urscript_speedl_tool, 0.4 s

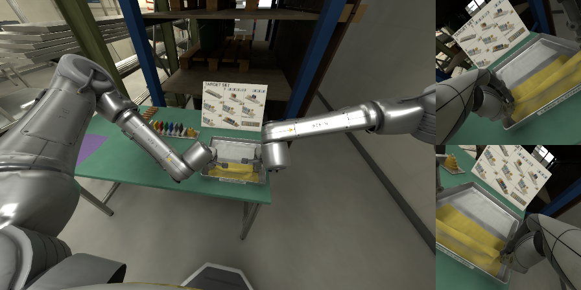R 172 528 397, 1 100 1, 15 -1 99, 0, tips 17 39 134, 24 47 133, 8 50 134, -11 47 60. L -28 545 411, 1 100 1, -15 1 -99, 0, tips 19 -53 132, 25 -68 134, 7 -64 134, -11 -46 60. Base. Head 10 44. Camera 637, 0 70 72, 100 0 0

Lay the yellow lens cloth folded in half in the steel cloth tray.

speedl(in_tool([-0.001, -0.020, 0.034, 0.00, 0.00, 0.00]), a=5) # right
rq_move(255) # right
set_thumb([0.000, 0.000, 0.000]) # right
set_index([0.000, 0.000, 0.000]) # right
set_middle([0.000, 0.000, 0.000]) # right
set_ring([0.000, 0.000, 0.000]) # right
speedl(in_tool([0.000, 0.015, 0.034, -0.01, -0.01, 0.00]), a=5) # left
rq_move(255) # left
set_thumb([0.000, 0.000, 0.000]) # left
set_index([0.000, 0.000, 0.000]) # left
set_middle([0.000, 0.000, 0.000]) # left
set_ring([0.000, 0.000, 0.000]) # left
set_base([0.000, 0.000, 0.000])
set_head([0.00, 0.00])
